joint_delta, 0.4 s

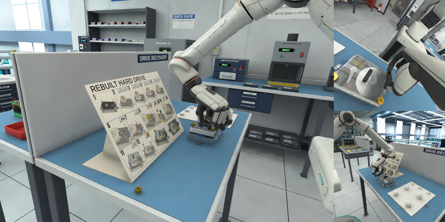R joints 6 40 90 -39 108 141, 511 -85 53, -4 -1 -100, -100 0 4, 1, tips 24 51 154, 30 82 156, 9 64 89, -14 60 80, -31 59 72. Torso joints 590. Base. Camera 341 657 369, 43 -85 -31, -88 -47 4

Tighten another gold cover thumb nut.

R589504492684479712499t505519490i500483490m500500500r499502499l501500500 B500500500
